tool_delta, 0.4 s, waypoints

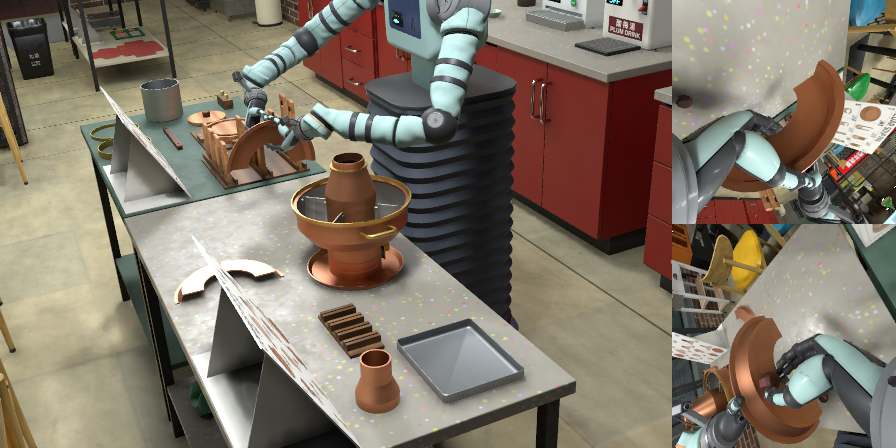R -247 707 2078, 49 0 -87, -43 87 -24, 30, tips 13 18 104, 18 61 105, 4 61 105. L -224 704 2043, -66 -21 72, 18 -98 -12, 59, tips 13 -7 105, 18 -80 106, 3 -76 105. Base. Camera 1687, -3 44 90, 100 7 0

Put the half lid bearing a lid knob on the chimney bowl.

R499499518500500500499t500501500i500499500m500498500 L500500500500500500486t501482499i500519500m501505501 B500500500
